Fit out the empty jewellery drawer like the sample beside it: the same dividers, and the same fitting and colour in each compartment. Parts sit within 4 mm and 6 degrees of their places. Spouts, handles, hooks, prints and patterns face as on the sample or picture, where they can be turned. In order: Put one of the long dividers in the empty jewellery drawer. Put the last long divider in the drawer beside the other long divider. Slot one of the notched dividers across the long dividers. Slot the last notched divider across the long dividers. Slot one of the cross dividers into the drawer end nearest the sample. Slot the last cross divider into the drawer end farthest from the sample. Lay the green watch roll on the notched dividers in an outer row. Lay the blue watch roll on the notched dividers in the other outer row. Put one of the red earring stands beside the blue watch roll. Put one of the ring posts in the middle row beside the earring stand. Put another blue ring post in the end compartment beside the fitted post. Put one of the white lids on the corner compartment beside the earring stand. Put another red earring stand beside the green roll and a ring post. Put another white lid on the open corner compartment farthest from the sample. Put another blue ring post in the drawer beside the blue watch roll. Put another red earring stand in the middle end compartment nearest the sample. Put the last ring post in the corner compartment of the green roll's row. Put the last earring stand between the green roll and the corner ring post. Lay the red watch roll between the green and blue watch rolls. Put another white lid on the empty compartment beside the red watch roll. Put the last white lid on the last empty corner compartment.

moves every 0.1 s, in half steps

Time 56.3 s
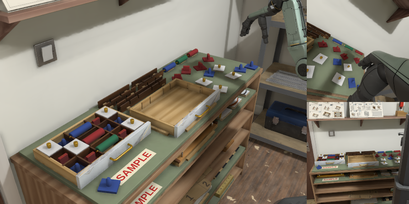C530 R626625623500600500440500580115t519487648i527625649m505626650r484626645e672638559

hold
hold
Ri501500500m501500500r500488501
Ri502500500m502500500r500451492
Ri503500500m502500500r502430465
Rm502500500r503442438
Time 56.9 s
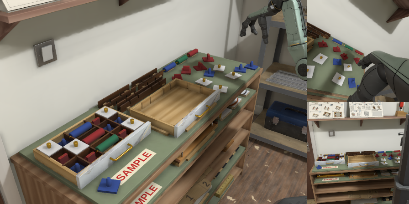C530 R626625623500600500440500580115t519487648i530625649m507626650r484562623e672638559

Rr503474446
Rr501495471
Rr500500491
hold
B501500502
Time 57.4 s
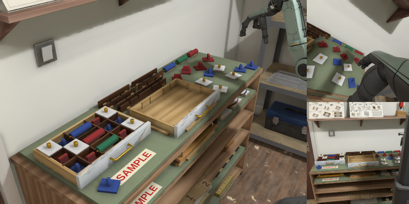C530 R626625623500600500440500580115t519487647i530625649m508626650r486549580e672638559

B505500509
B509500519
B514500528
R496502501 B518501535
B522501543
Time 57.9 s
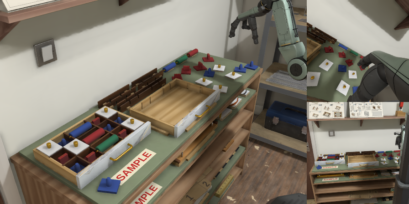C530 R610625620500600500433500574115t519487647i530625649m508626650r486549580e664638560

R498500499 B525501548
R498500499 B528501554
B530502559
B531502562
R498500499 B532502563
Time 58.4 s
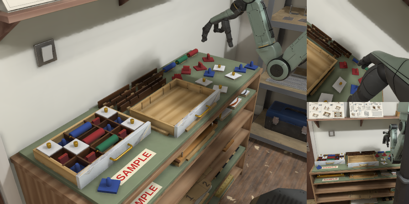C530 R578625608500600500419500559115t519487647i530625649m508626650r486549580e641638561

B533502563
B533502563
B531502560
B529502557
B527502553
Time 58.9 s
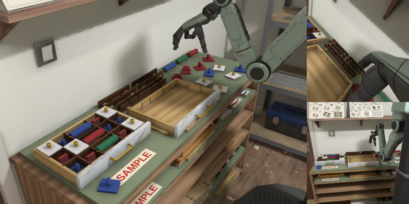C530 R541625585500600500407500536115t519487647i530625649m508626650r486549580e616638555

B524501547
B521501540
B518501534
R502500501 B513501526
B508501517
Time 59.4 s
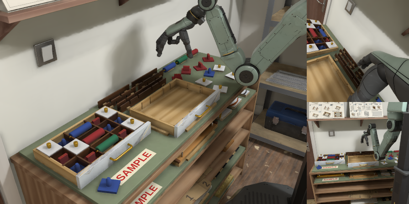C530 R524625569500600500403500524115t519487647i530625649m508626650r486549580e601638549

R505498503 B504501508
hold
hold
hold
hold
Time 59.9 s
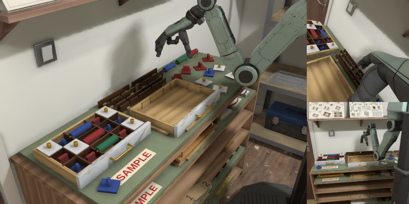C530 R524625569500600500403500523115t519487647i530625649m508626650r486549580e600638549

R492512502500502502500t500501500i500498501m500499500 B500500500
R483526506501506504500t500504501i500493501m500496500
R472542511501512506500t500507501i500490501m500493500
R460556514504516509500t500509501i500489500m500490500
R450570514505518511500t500510500i500491499m500489500
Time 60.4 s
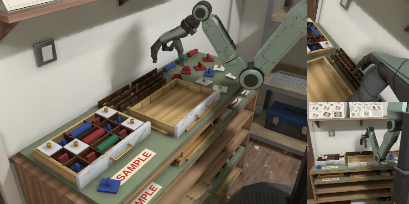C530 R517633571496600501405496531103t520494649i530614650m508618650r486549580e605641546

R446578517505520513500t500510500i500490500m500489500
R445582517506520515500t500511500i500490500m500489500
R443582518508520515500t500511500i500490500m500490500
R443580518508522515500t500511500i500490500m500490500
R445578517508520515500t500511500i500489500m500489500
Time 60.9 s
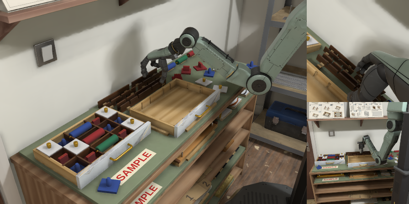C530 R500658577485598509415482550066t520513649i530596650m508599650r486549580e611644541

R452572514507518513500t500510500i500489500m500489500
R460560512507516511500t500510500i500489500m500489500
R469542509506510507500t500509500i500489500m500489500
R481524505505506505500t500509500i500489500m500489500
R492510502503504503500t500510500i500489500m500489500
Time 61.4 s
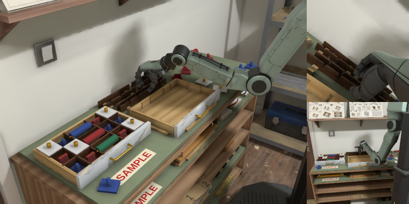C530 R491670579480597515422475557033t520528649i530578650m508581650r486549580e610644539

Rt500510500i500494500m500489500
Rt500511500i500495500m500495500
Rt500504500m500496500
Rt500504500
Rt500503499i500498499m500496499
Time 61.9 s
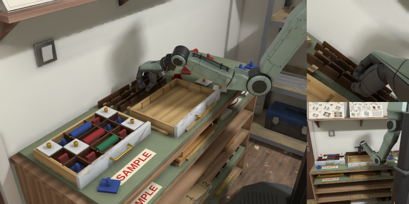C530 R491670579479597516422474557016t520538649i530572650m508573650r486549580e610644539

Rt500502500i501500500m500499500
R500500500i500501500
Ri500501500
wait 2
R500508502
R502516501
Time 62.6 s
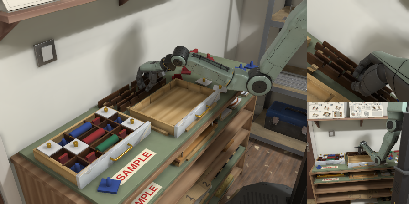C530 R491671580479597516422474557013t520540649i531572650m508572650r486549580e611644539

R504518501
R502516501
R500516502
R500514500
R502510500
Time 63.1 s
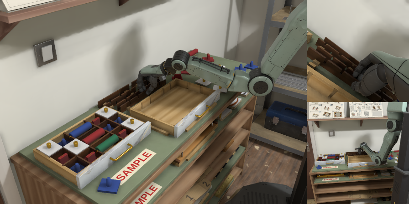C530 R492675580480597516422474557013t520540649i531572650m508572650r486549580e612644539

R503504497
R505502497
R503504497
R503506497
R501506498
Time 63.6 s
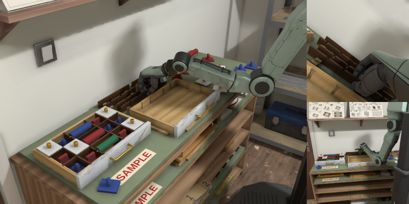C530 R493677579479597516422474557013t520540649i531572650m508572650r486549580e613645538

hold
hold
Rt500503500i500499500m500498500
Rt500506500i500496500m500495500
Ri500496500m500495500
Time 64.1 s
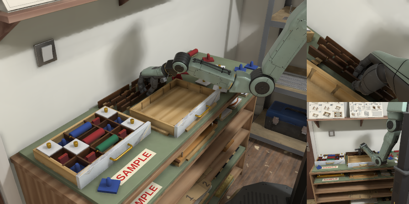C530 R492677579479597516422474557007t520543649i531570650m508569650r486549580e613645538

R500500502t500506500i500495500m500494500
Rt500501500i500495500m500499500
Ri500495500m500500499
Rt500506498i500499499m500497498
Rt500511497i499498499m500495498r500500497
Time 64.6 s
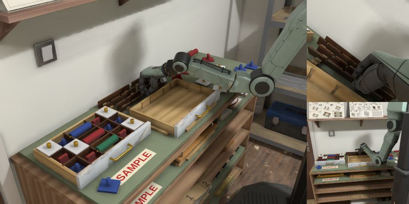C530 R492677579479597516422474557003t520545649i531567650m508567650r486549579e613645538

Rt501514496i499497498m500494498r500500496
R498500500t501512496i499495498
R497500503r500500497
Rr500500497
R498500500r500500497
